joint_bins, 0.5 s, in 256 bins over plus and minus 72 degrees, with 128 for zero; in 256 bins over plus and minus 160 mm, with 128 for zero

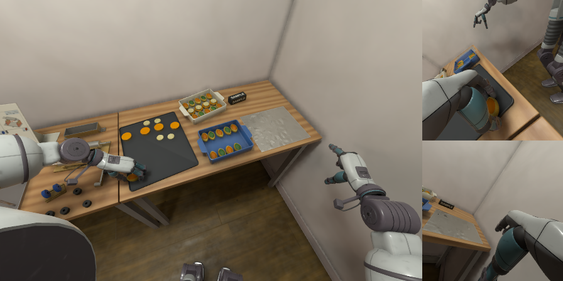R joints -15 27 19 129 26 -35 7, 516 -413 935, 56 -1 -83, 83 -2 56, 86, tips 21 -14 152, 22 130 153, 9 54 93. L joints 13 88 -43 115 113 -30 -72, 379 412 825, 1 0 -100, -35 94 0, 50, tips 21 -24 154, 34 -93 155, 9 -95 155. Torso joints 548. Base. Head 9 53. Camera 128 12 1519, 59 9 -80, 15 -99 0

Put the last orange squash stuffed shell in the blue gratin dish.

128 128 128 128 128 128 128 184 128 128 128 128 128 128 128 128 128 130 138 133 139 126 130 145 71 128 127 127 128 129 127 128 129 128 128 128 128 128 128 128
